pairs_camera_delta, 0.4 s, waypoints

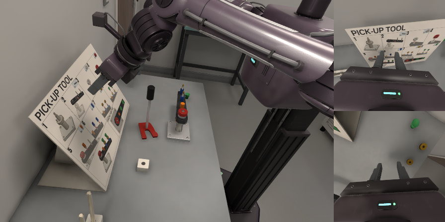R -146 -199 1007, -32 80 51, -48 -60 64, 42. L -176 -65 530, -70 46 55, 23 -58 78, 30. Base. Camera 584, 14 -77 -62

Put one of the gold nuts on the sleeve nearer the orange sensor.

R: position x=-32 y=-23 z=+74 rotation rx=+9.0 ry=-13.1 rz=-19.2 | L: position x=+0 y=+0 z=+0 rotation rx=+0.0 ry=+0.0 rz=+0.1 | base forward=+0 left=+0 turn_left=+0.0
